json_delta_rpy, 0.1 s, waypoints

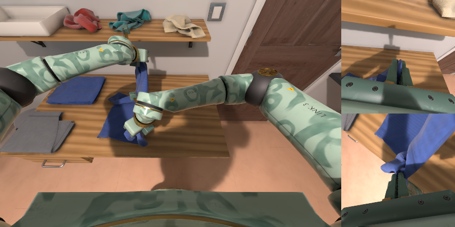R 356 135 983, 14 39 -91, 73 -66 -17, 3. L 701 136 1098, 81 -15 -56, -18 -98 0, 7. Base. Head 0 54. Camera 118 -1 1431, 58 0 -81, 0 -100 0

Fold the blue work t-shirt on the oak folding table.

{"right": {"position": {"x": 0.4, "y": -33.4, "z": -31.4}, "rotation": {"roll": 0.5, "pitch": 0.8, "yaw": 0.8}, "grip": 0.00}, "left": {"position": {"x": -1.1, "y": -33.8, "z": -30.5}, "rotation": {"roll": -0.3, "pitch": -1.3, "yaw": -1.0}, "grip": 0.05}, "base": {"forward": 0.0, "left": 0.6, "turn_left": 0.0}, "head": {"pan": 0.0, "tilt": -1.0}}
